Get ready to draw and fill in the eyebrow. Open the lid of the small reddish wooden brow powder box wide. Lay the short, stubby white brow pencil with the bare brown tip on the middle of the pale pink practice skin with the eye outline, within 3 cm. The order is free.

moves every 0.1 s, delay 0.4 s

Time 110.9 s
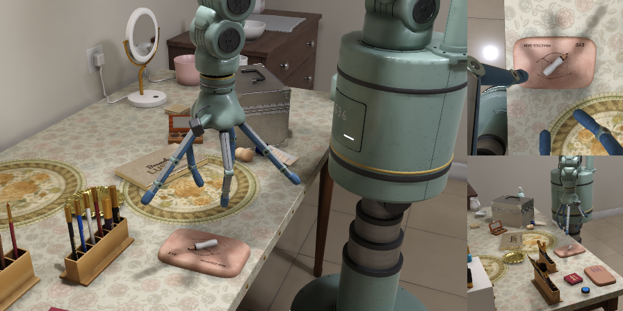C527 R495618460500600500474500597075t500456692i638455666m526535692r474535691l364456667e523499476

hold
hold
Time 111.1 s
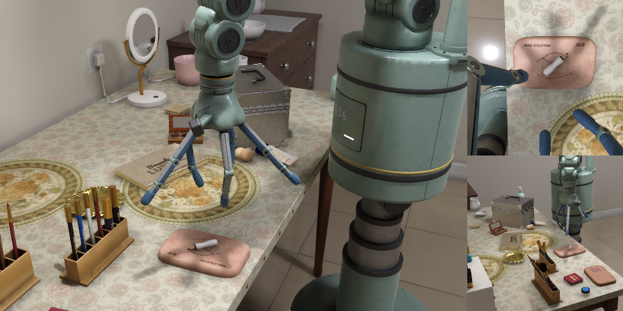C527 R495618460500600500474500597075t500456692i638455666m526535692r474535691l364456667e523499476

hold
hold
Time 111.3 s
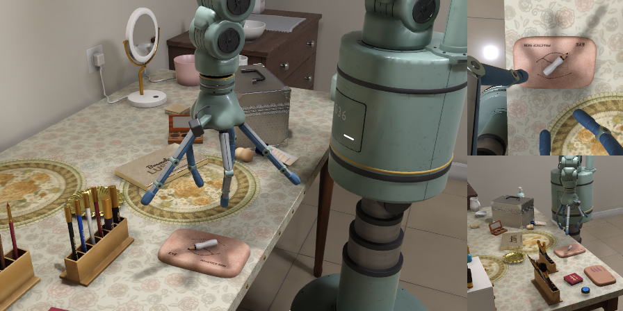C527 R495618460500600500474500597075t500456692i638455666m526535692r474535691l364456667e523499476

hold
hold
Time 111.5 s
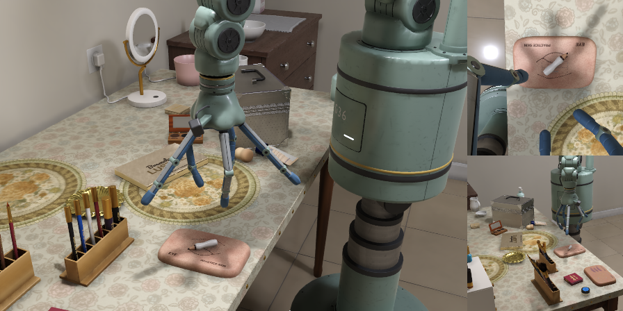C527 R495618460500600500474500597075t500456692i638455666m526535692r474535691l364456667e523499476

hold
hold
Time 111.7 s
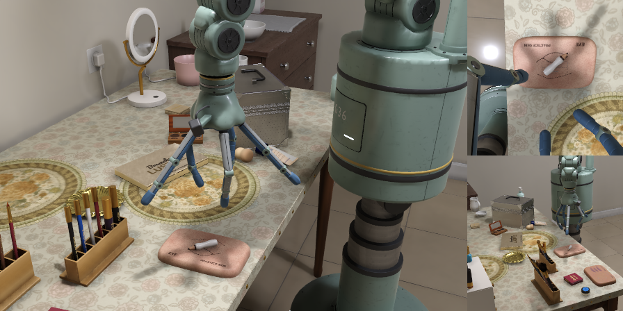C527 R495618460500600500474500597075t500456692i638455666m526535692r474535691l364456667e523499476

done
